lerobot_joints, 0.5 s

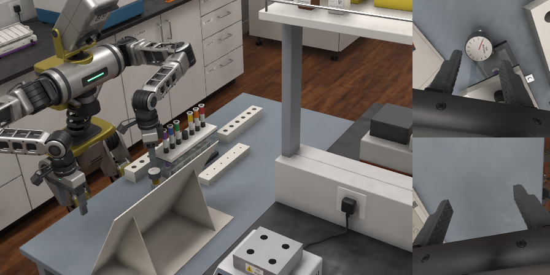R joints 121 78 -122 110 -85 86 -59, 380 -380 121, 0 0 -100, -100 0 0, 80. L joints 100 -1 -98 78 -78 84 -55, 422 -80 132, 0 0 -100, -73 68 0, 50. Torso joints 414. Base. Camera 1506 -1112 1071, -55 66 -51, 79 60 -7
{"right_j1.pos": 120.5, "right_j2.pos": 77.8, "right_j3.pos": -122.1, "right_j4.pos": 110.4, "right_j5.pos": -84.9, "right_j6.pos": 86.1, "right_j7.pos": -59.0, "right_grip.pos": 73, "left_j1.pos": 100.0, "left_j2.pos": -1.2, "left_j3.pos": -98.2, "left_j4.pos": 78.1, "left_j5.pos": -78.4, "left_j6.pos": 84.0, "left_j7.pos": -54.8, "left_grip.pos": 45, "t1.pos": 414.1, "forward.pos": 0.0, "left.pos": 0.0, "turn_left.pos": 0.0}

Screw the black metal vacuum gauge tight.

{"right_j1.pos": 120.5, "right_j2.pos": 77.8, "right_j3.pos": -122.1, "right_j4.pos": 110.4, "right_j5.pos": -84.9, "right_j6.pos": 86.1, "right_j7.pos": -59.0, "right_grip.pos": 73, "left_j1.pos": 108.6, "left_j2.pos": 10.9, "left_j3.pos": -91.4, "left_j4.pos": 96.3, "left_j5.pos": -71.5, "left_j6.pos": 90.3, "left_j7.pos": -47.6, "left_grip.pos": 45, "t1.pos": 414.1, "forward.pos": 0.2, "left.pos": 0.0, "turn_left.pos": 0.0}
